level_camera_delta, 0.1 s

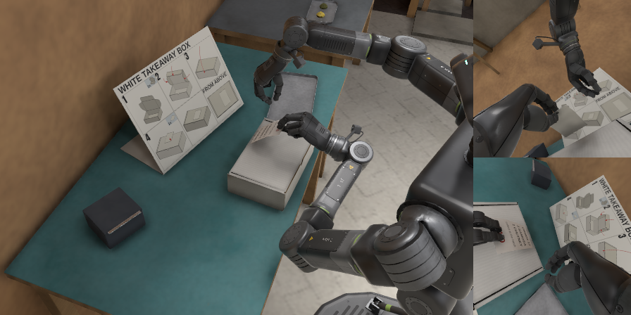R 103 894 1106, 22 98 4, -96 22 -16, 6, tips 15 36 124, 23 57 125, 6 58 125, -10 40 66, -22 39 60. L 129 889 972, -82 42 39, 38 91 -19, 0, tips 14 -42 124, 23 -53 125, 6 -53 125, -10 -43 56, -22 -42 51. Base. Camera 1065, 0 72 69, 100 1 0

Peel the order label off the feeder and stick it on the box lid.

R500499499500500500501t500500500i500500500m500499500r500500500l500500500 L499500498t500490496i499505498m500504498r500500500l500500500
